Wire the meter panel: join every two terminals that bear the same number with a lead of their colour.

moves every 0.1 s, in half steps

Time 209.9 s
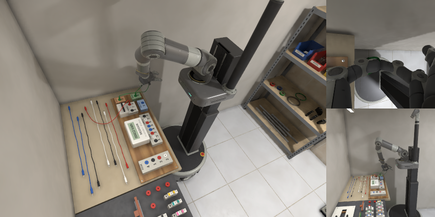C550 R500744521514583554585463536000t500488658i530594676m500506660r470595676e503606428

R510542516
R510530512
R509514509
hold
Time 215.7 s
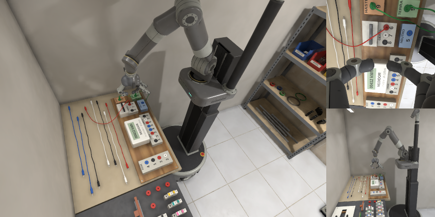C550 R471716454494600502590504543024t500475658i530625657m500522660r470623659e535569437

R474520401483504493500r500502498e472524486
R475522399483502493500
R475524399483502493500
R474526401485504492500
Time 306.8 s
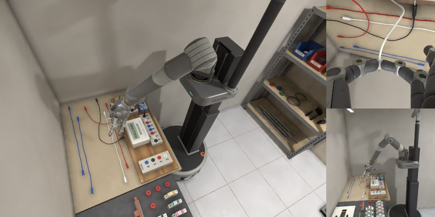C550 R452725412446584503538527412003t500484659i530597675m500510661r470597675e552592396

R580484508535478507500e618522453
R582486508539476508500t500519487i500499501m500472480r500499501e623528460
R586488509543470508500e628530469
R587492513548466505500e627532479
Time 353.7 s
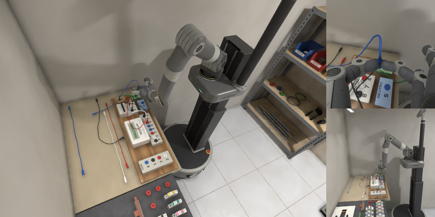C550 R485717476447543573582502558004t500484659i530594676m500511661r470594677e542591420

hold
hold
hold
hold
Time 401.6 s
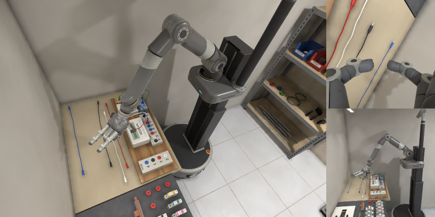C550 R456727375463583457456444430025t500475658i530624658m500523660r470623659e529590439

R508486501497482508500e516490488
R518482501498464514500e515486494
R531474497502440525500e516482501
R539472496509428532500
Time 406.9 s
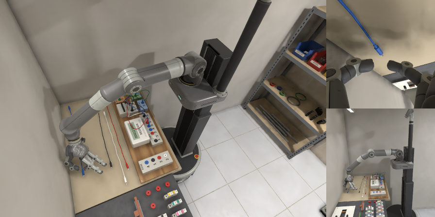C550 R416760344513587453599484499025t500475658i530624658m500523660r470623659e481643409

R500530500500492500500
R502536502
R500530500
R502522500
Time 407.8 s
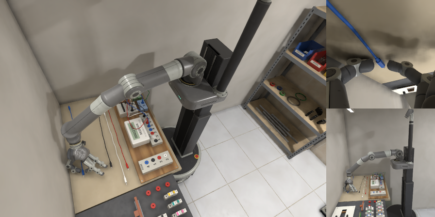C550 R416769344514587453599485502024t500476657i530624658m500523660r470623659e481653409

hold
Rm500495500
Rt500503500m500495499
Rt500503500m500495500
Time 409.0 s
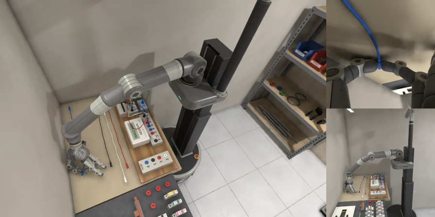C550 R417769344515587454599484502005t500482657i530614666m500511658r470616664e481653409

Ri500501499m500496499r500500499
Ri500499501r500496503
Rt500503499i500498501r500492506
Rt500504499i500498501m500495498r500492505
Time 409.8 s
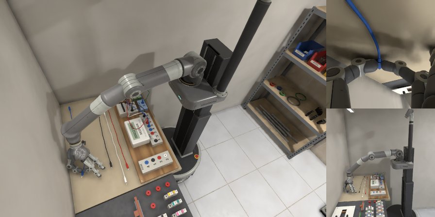C550 R417768344515587454599484502005t500483658i530605672m500511660r470602673e481652409

R500484500i500496502m500493497
R500482500i500495502m500494497
R500478500i500495502
R500482500i500495502
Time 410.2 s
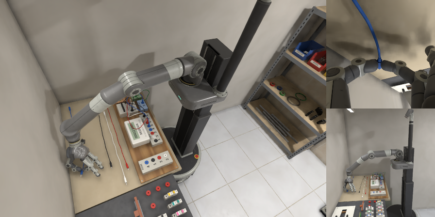C550 R417765344515587453599485502005t500483658i530599674m500511660r470599675e481648409

R500492500i500495502
hold
hold
R512488488t500505497i500502499m500491495r500501499
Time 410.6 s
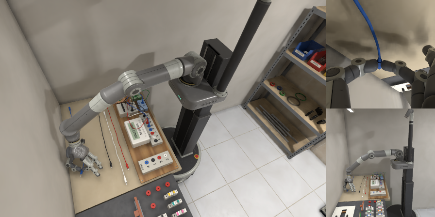C550 R417764344515587454599484502005t500483658i530595676m500511660r470599675e481647409

R526474474t500507496i500502499m500488493
R539458460t500508495i500501500m500486492r500500499
R548446455t500508496i500499501m500488493r500498501e528432476
R554430456r500496502
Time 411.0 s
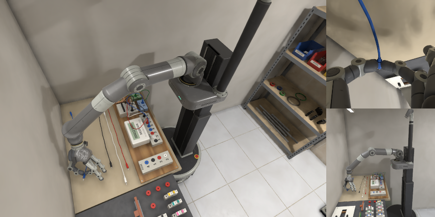C550 R426753335514587453599485502004t500483658i530596676m500511660r470599675e486636404

R561420463r500496502
R562412478t500509495m500487492
R562412492499498504500t500510494m500484490
R559420510501492518500t500512493m500481488
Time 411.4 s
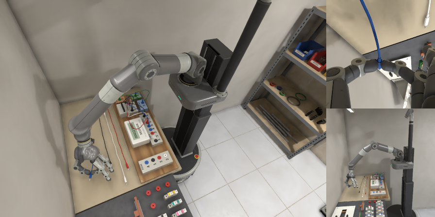C550 R440734331511588453599489503004t500483658i530595676m500511660r470595676e496613401

R557430523503486533500t500514491m500478485
R555440535507484542500t500515490m500477484
R553446547511482546500t500517490i500501499m500475484
R552454557514482549500t500517489m500475483r500501499e580406531
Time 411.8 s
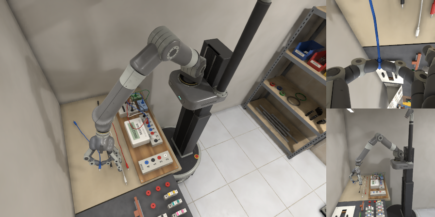C550 R450722338491590457598517514004t500483658i530595676m500511660r470595676e514588404

R553460563518482550500t500518489m500474482e573420536
R552466565525482547500e570434533
R550472567529482545500t500518488i500499500m500473481r500499500
R546478568531482544500e571462511
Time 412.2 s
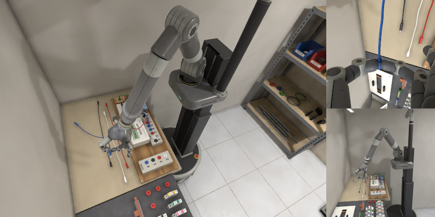C550 R462713355460587470580549536004t500484659i530595676m500511661r470595676e529572413

R547484572534484542500e575474498
R546490576538488539500e575484488
R547492574541488537500e570494481
R544498576543490533500e563502474
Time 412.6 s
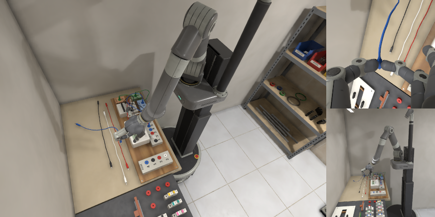C550 R471710370441579485561556556004t500484659i530595676m500511661r470595676e544568412

R543500576546492530500e558510467
R543504576547494526500
R543508576549496524500
R541514575551496522500
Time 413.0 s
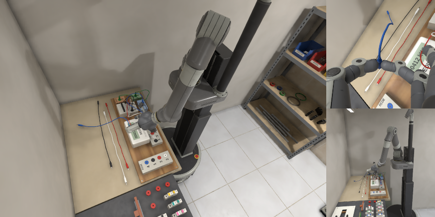C550 R482710390425565510545540579004t500484659i530595676m500511661r470595676e555570405

R541520575552498518500
R539528573552502514500
R538538569551504512500
R531548558539504508500
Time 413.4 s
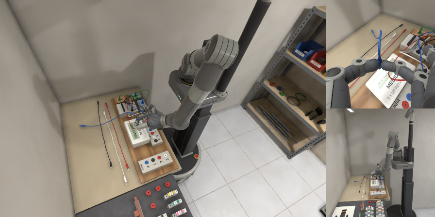C550 R490717406419549531542513590004t500484659i530595676m500511661r470595676e564583391

R523556544526504504500
R514552529t500517488i500499501m500474481r500499501
R508544515t500516489m500476483
R503526507500500498500
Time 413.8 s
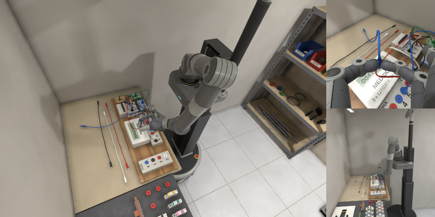C550 R493727412418545536543506590004t500484659i530594676m500511661r470594676e566598380

R500510500t500513491i500498501m500480486r500498501
Rt500511493m500483490
Rt500509494m500486492
Ri500501500r500501500
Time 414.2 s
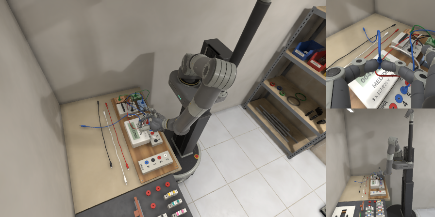C550 R493727412419546536543506590004t500484659i530593677m500511661r470593677e566599379

hold
hold
B493500500
B479500500
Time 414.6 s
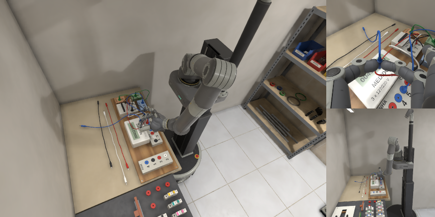C550 R494728412419546536543506590004t500484658i530594677m500511661r470594677e567598379

B464500499
B458500499
R504498503 B461500499
B473500500
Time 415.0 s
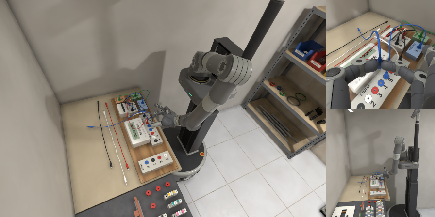C550 R510727420419546536543506590004t500484658i530594677m500511661r470594677e582598387

hold
hold
hold
hold
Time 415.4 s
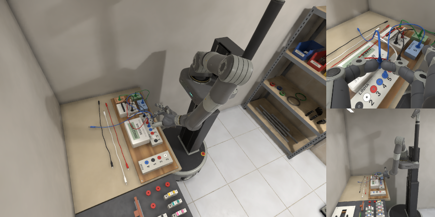C550 R511727421419546536543506590004t500484658i530594677m500511661r470594677e584598388

hold
hold
hold
R498516500
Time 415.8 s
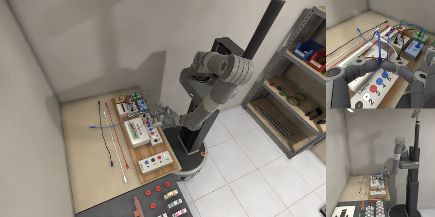C550 R511728421419546536543506590004t500484658i530594677m500511661r470594677e584598388

R500534500
R498550498
R498560498
R500562500
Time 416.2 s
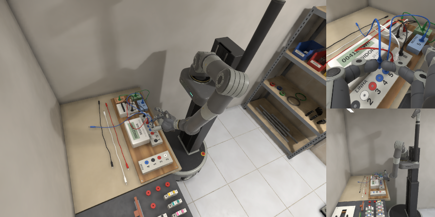C550 R511740420419546536543506590004t500484658i530594677m500511661r470594677e584610382

R500556502t500510494m500483489r500501499
R500544502t500512493m500481487
R500530500t500514491m500478484
R500516500t500513491m500479485r500499500
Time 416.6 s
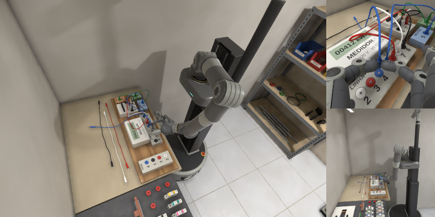C550 R511748420419545536543506590004t500484659i530594677m500511661r470595676e583621377

Rt500510494i500497501m500484490r500497501
Rt500509495i500498500m500486491r500498501
Ri500499500r500500501
R502500500i500502499r500501500
R505504497502498500500
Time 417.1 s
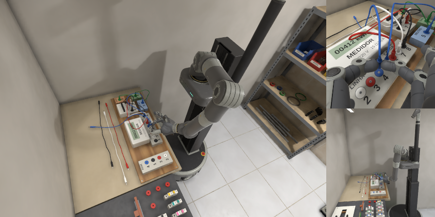C550 R511749420419546536543506590004t500484659i530592677m500511661r470594677e583621377

R507510495504498501500
R505510497
R502508498
R500506500
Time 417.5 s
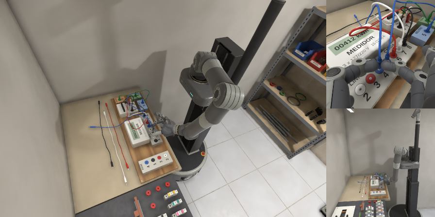C550 R512751419418545536543504590004t500484659i530593677m500511661r470594677e584624377

R498506502
R498506502
R498504502
R498504502
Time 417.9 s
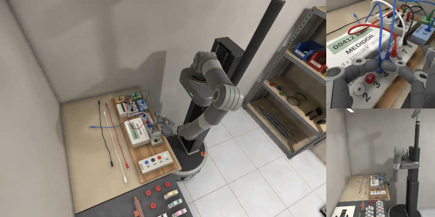C550 R512752420418545536543504590004t500484659i530593677m500511661r470594677e584625376

hold
R500502500
R500502500
hold
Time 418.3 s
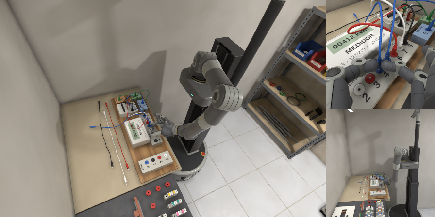C550 R512752420418545536543504590004t500484659i530593677m500511661r470594677e584626376

hold
R500502500
hold
R500502500
R502504500
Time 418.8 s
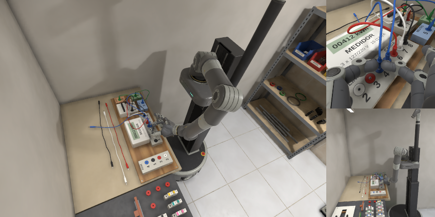C550 R512753420418545536543504590004t500484659i530593677m500511661r470594677e584626376

hold
Rt500510494i500501500m500483489r500501499
R500504500t500512493m500480487
Rt500514491m500478484
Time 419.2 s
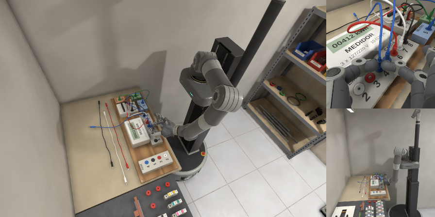C550 R512753420418545536543505590004t500484659i530594676m500511661r470594677e584626376

R500504500t500515490m500476482
R500504502t500517489m500473480
R500506502t500518488m500472479
hold
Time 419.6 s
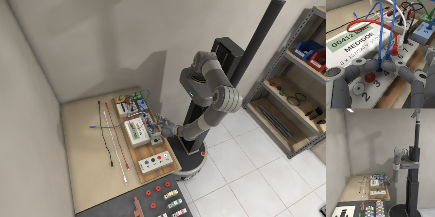C550 R512754420418545536543505590004t500484659i530595676m500511661r470594676e584627376

hold
Rt500514491m500478485
R500498502t500505498m500492496
R496494501500500502500t500499500m500501500
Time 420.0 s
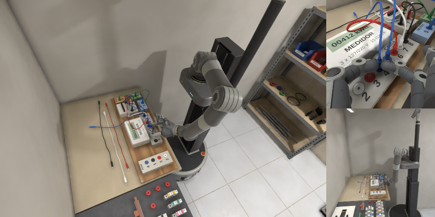C550 R512754420418545536543505590004t500484659i530595676m500511661r470594676e584627376

R491488503499500504500t500498500m500502500
R489484502499500504500t500496500m500504500
R490486500499500504500t500495500m500505500
Ri500515492m500507499r500514493
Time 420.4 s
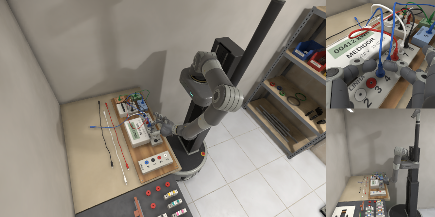C550 R510751420417543536543506590010t500480659i530595676m500514661r470594676e584626376

R498498500t500498499i500517491r500517491
Ri500516490r500520488
Ri500515489m500501500r500517488
Rt500506500i500514489m500496500r500514489
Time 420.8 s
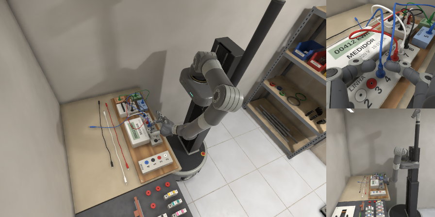C550 R509751420417543536542506590017t500479658i530617663m500519660r470619662e584626376

Rm500495500
Rm500495500
Rt500504500m500495500r500501499
Rt500503500i500501499m500495500
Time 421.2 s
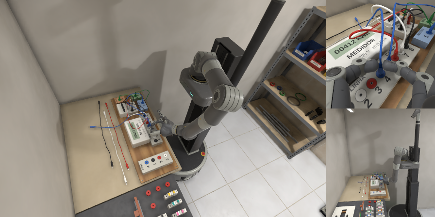C550 R509751420417542536542506590005t500485658i530624657m500513660r470625657e584626376

Rt500504500m500495500
Rt500501500m500495500
Rt500502498i500499501m500496497r500499501
Rt500505497i500494505m500492495r500494505
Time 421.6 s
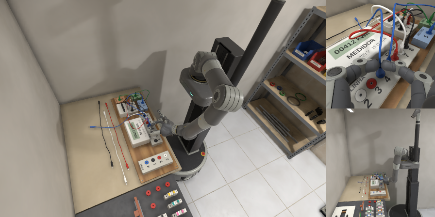C550 R509751420417542536542506590002t500486659i530624657m500511661r470624657e584626376

Rt500507496i500493506m500489494r500493506
Rt500507496i500492506m500489494r500492506
Rt500506496i500492506m500491495r500492506
Rt500507496i500492506m500490494r500492506
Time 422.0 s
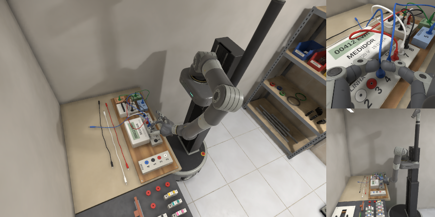C550 R509751420417542536542506590001t500486658i530614665m500510660r470614665e584626376

Rt500508495i500492505m500488493r500492505
Ri500492505m500487493r500492505
R502508500i500492505r500492505
R502514500i500492505r500492505
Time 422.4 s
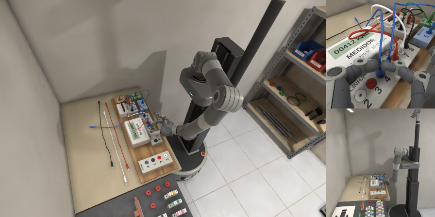C550 R509751420417542536543507590000t500486659i530605671m500510660r470605671e584626376

R500518500t500509495i500492504r500492504
R500520500
R500522498i500495502r500495502
R500526498
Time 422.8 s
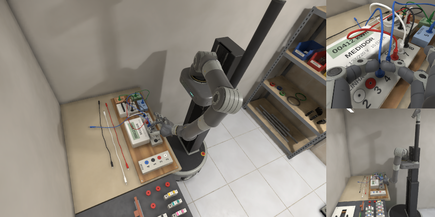C550 R509752420417541536543507590000t500486658i530597675m500509659r470597675e584629375

R503528496498498498500
hold
hold
R501512496t500509496m500489495
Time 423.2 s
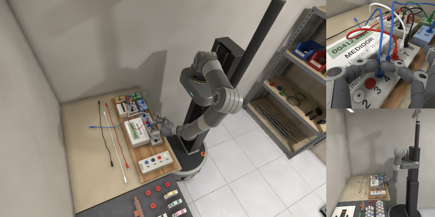C550 R509752421416541536543508590000t500486658i530596676m500509659r470596676e584629375

R500500498t500504497i500507497m500495497r500507497
R500500500t500496499i500520489m500505499r500520489
R502498500t500489501i500519489m500513501r500517490
R512486488t500489502i500516489m500514502r500516489
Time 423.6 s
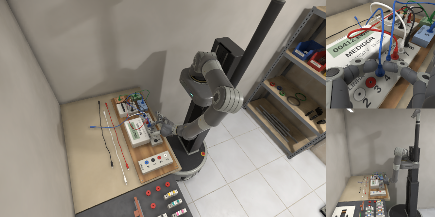C550 R510752420417543535542507590008t500482658i530612667m500514659r470612667e585627376

R522472475t500492500i500511491r500513490
R525450468t500497499i500509492m500504500r500510492
R521430467498502502500
R508420473485512506500
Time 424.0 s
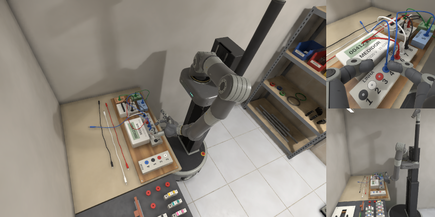C550 R515739413417543536543510590025t500475657i530624657m500523660r470624657e587615380

R493418479470522513500i500501499
R482424485456530519500
R475432490450536522500
R467440493446538524500
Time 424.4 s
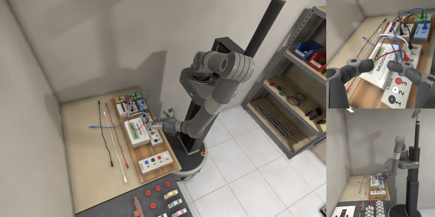C550 R511723410420545540559545567025t500475657i530625657m500523660r470625657e584597389

R460444496443536525500
R456448499443536525500
R451452500446536524500
R443456503446536522500
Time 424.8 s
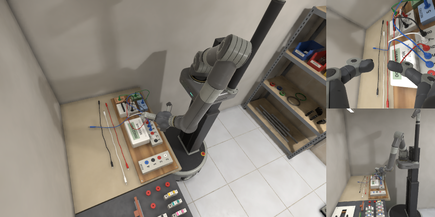C550 R500711409423548542560577522025t500475658i530625657m500523660r470625657e579585397

R439460504444534521500
R434466506446534520500
R430470507447532518500
R424476508447530516500
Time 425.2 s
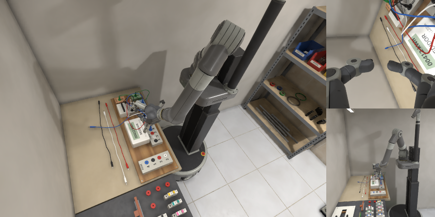C550 R485704410427555540548583472025t500475658i530625657m500523660r470625657e571577406

R420480509447528512500
R417486511450526508500
R415492513450524506500
R411500512451522502500
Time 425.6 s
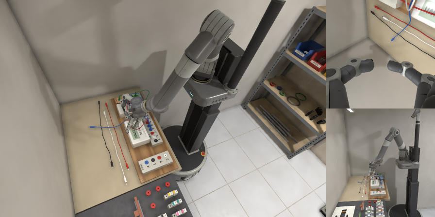C550 R466702413431565532532567433025t500475658i530625657m500523660r470625657e561573414

R411506514452520498500
R409512514454514495500
R409520514457510491500
R408528516457508487500
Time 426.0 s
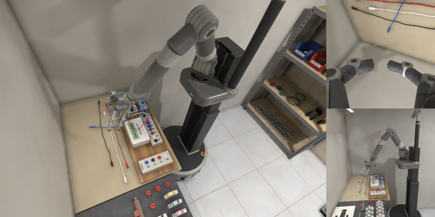C550 R449705415436575518525542413025t500475658i530625657m500523660r470625657e548573420

R410536516458506485500
R415546515460502484500m500499500e421536514
R421552514464500482500e423552498
R425562510466496482500e414562507
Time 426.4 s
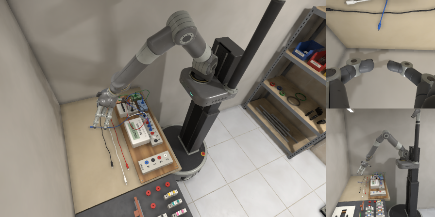C550 R428717419448585494525508403024t500475658i530625657m500523660r470625657e531581423

R430572507470494483500
R434582510472494485500
R446594510476494486500
R461602506483494491500
